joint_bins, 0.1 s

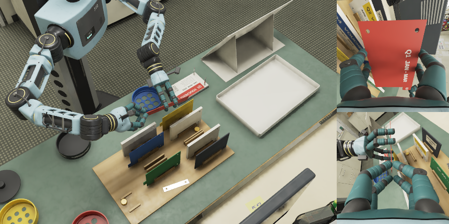R joints 84 80 -72 82 140 -74 56, 527 -354 268, 37 78 -51, 66 -61 -45, 0, tips 19 -8 129, 19 7 130, -19 8 130, -19 -8 131. L joints 78 -8 -74 70 -146 52 32, 592 -238 223, 67 -57 -47, 22 -45 86, 100, tips 18 58 131, 19 -59 131, -19 -58 132, -19 59 131. Torso joints 630. Base. Camera 906 -973 1297, -23 53 -81, 92 40 0

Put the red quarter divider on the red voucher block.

126 139 129 130 124 127 124 49 128 127 128 128 130 129 128 129 128 128 126 128 129 135 131 135 143 146 126 195 128 128 128 128 129 128 128 128 128 128 128 128 128 128 128 128
